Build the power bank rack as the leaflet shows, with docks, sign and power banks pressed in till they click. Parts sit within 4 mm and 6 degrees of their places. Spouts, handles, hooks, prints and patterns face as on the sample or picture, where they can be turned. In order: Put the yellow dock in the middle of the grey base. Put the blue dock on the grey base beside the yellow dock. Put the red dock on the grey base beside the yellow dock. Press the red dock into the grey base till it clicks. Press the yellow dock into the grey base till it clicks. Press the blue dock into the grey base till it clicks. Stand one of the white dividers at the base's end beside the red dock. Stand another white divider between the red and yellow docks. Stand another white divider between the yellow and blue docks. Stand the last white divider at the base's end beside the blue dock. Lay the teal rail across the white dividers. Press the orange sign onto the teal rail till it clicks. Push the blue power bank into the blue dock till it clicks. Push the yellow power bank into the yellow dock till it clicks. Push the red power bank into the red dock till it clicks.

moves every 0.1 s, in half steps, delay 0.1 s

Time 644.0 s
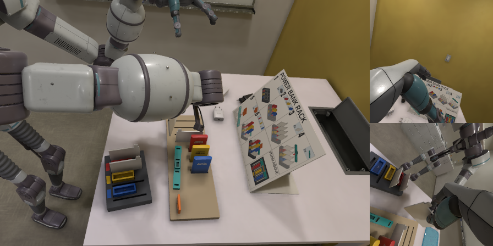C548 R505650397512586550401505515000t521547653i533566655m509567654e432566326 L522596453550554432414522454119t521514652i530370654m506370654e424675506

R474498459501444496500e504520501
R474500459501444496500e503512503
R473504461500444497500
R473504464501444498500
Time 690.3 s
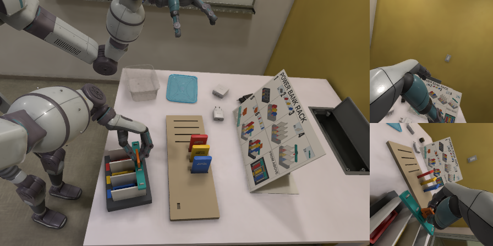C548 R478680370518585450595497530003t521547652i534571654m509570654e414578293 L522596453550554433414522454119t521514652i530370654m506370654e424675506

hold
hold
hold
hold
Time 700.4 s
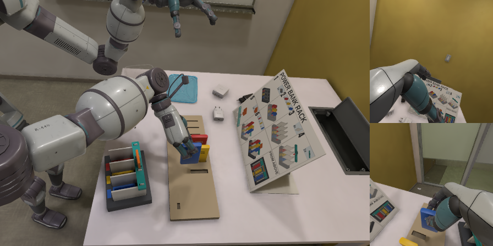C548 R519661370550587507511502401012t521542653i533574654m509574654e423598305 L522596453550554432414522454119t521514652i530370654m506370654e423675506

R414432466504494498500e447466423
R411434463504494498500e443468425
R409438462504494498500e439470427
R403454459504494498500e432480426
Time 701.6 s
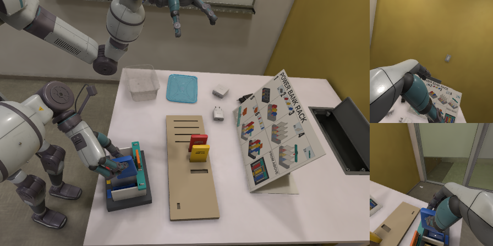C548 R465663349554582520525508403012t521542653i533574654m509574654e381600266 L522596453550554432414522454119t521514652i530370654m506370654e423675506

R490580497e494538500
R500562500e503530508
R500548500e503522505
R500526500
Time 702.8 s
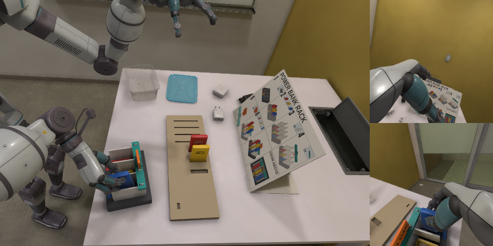C548 R464680349554582520525508403012t521542653i533574654m509574654e380611266 L522596453550554432414522454119t521514652i530370654m506370654e424675506

R502502494e493504499
R500502494
R497502497498502499500
R494502500497502497500
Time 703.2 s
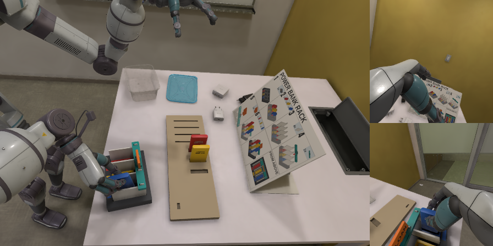C548 R464680348554582520524507403012t521542653i533574654m509574654e378612266 L522596453550554432414522454119t521514652i530370654m506370654e423675506

R492502506496500499500
R492502509493500499500
R494500510491500498500t501521493
R496500507
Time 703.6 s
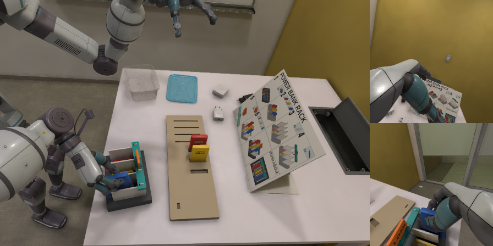C548 R462681349556582516524503403012t521542653i533574654m509574654e381614267 L522596453550554433414522454119t521514652i530370654m506370654e424675506

hold
hold
hold
R506502508494500510500
R514502512490500518500
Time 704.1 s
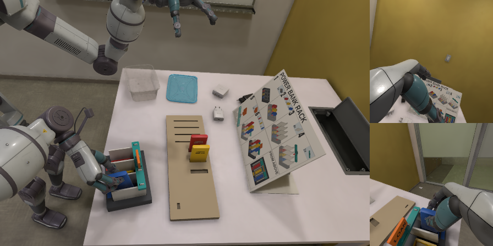C548 R462681349555582515524502403012t521542653i533574654m509574654e383614269 L522596453550554432414522454119t521514652i530370654m506370654e424675506

R519502511489500519500t501521493i499490497
R518506507493500518500e533488517
R510512503e519492511
R504516501
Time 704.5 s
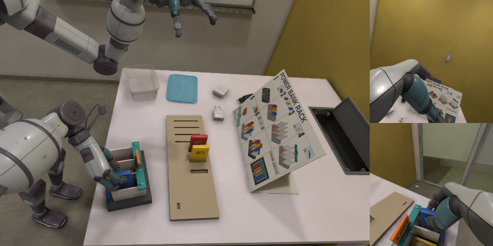C548 R465682351544589510524499403012t521542653i534574654m509574654e390612273 L522596453550554433414522453119t521514652i530370654m506370654e424675506

R500512500
Rt501520493
hold
hold
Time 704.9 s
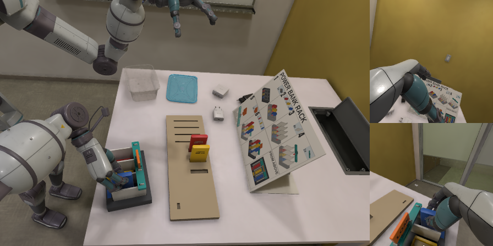C548 R466684351544589510524499403012t521542653i534574654m509574654e390613273 L522596453550554433414522454119t521514652i530370654m506370654e423675506

R503520500
R503536500
R500536500t502520493m500490496
Rt502522492i498489496m499489496
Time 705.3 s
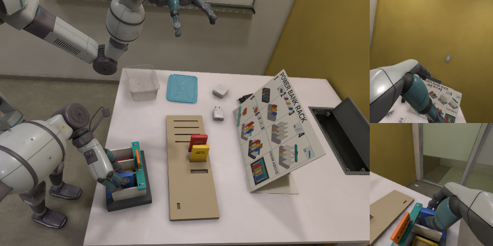C548 R466685351545589510524498403011t522543652i534574654m509574654e390614273 L521595453550554432414522454119t521514652i530370654m506370654e423675506

hold
hold
R501518498t501517495i498491498m500491497
R498506499t500506498i500497499m500497499e503494500
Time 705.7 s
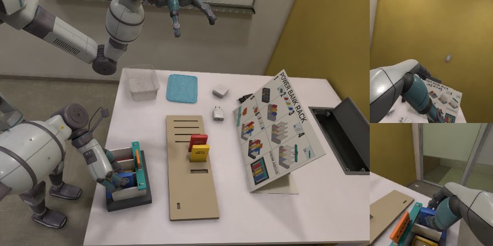C548 R466685351545589510525498403011t522543652i534574654m509574654e389614273 L521596453550554432414522454119t521514652i530370654m506370654e423675506

R501504498t500499500i501500500m500500499
R500504500500500503500i500501500m500501500
R500504500m500501500
R500500500t500500499i499501500m500501500
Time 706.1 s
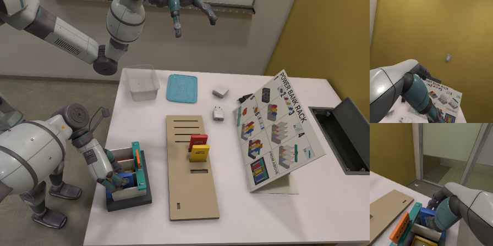C548 R466685351544589510525499403015t522541652i534576654m509576654e390613273 L522596453550554432414522454119t521514652i530370654m506370654e424675506

R500482500500500500500t500498500i500503500m500503500
R503460503t500497500i500504500m500503500
R519438511500502500500e519470508
R537428521499504504500e541464522
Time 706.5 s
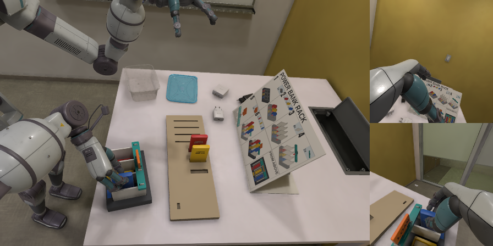C548 R466679352544589510525499403020t522539652i534579654m509579654e391610273 L522596453550554432414522454119t521514652i530370654m506370654e424675506

R560434535497506510500t500498501m500501501e563466543
R579448546495506515500t499498501e579474562
R592464552497506516500t499498501m500501500e585478576
R594486554497506519500m500501500e583488581
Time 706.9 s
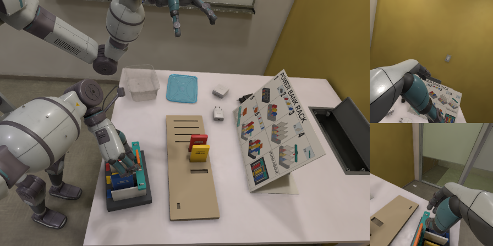C548 R480666359537593506521499402024t522536653i534580654m509580655e406604285 L522595453550554433414522453119t521514652i530370654m506370654e424675506

R595496552496508517500e579494589
R595502552496508517500e574498595
R595514552497506516500e569502598
R596518553497506516500e563504601
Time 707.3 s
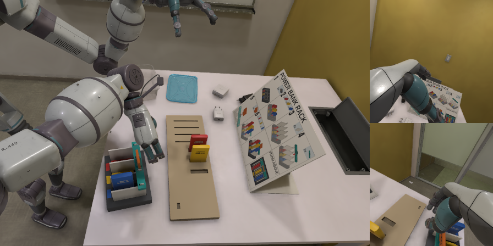C548 R499666370524597503515499401025t521535653i534580654m509581655e423603305 L522596453550554433414522453119t521514652i530370654m506370654e424675506

R595522552497508516500e559506606
R593526551500508516500e553508611
R593530551498506514500e548510620
R592532549498506514500e542510630
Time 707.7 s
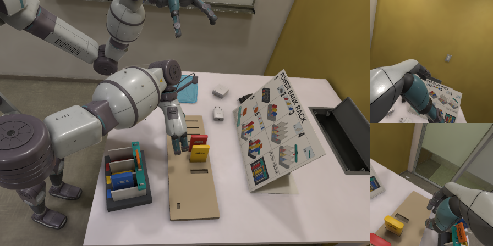C548 R519671380511599501510500400025t521535653i534580654m509581655e435604330 L522596453550554433414522453119t521514652i530370654m506370654e424675506

R583538544500506513500e536514633
R574538540499506510500
R550536524498504506500
R524534512
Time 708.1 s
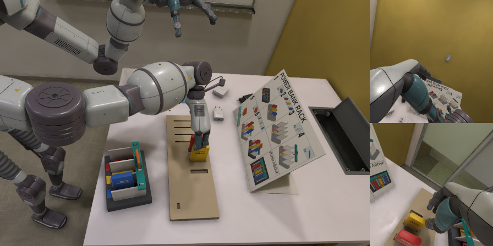C548 R535678390499600501505501400025t521535653i534580654m509581655e440607357 L522596453550554433414522453119t521514652i530370654m506370654e424675506

R508522499
hold
hold
hold
